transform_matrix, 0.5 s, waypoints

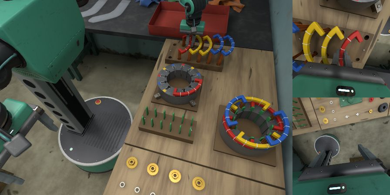R 373 -396 361, 0 0 -100, 0 -100 0, 110. L 585 361 95, 0 -1 -100, -100 -2 0, 13. Base. Camera 679 -437 729, -26 53 -81, 94 32 -9
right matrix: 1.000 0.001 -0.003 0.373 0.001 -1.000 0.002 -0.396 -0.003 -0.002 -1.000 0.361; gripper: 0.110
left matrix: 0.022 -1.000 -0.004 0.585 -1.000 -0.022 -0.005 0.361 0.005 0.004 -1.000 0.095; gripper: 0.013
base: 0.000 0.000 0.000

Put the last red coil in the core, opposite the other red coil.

right matrix: 1.000 0.001 -0.001 0.372 0.001 -1.000 0.002 -0.396 -0.001 -0.002 -1.000 0.361
left matrix: 0.073 -0.997 -0.004 0.582 -0.997 -0.073 -0.006 0.355 0.006 0.005 -1.000 0.202; gripper: 0.000
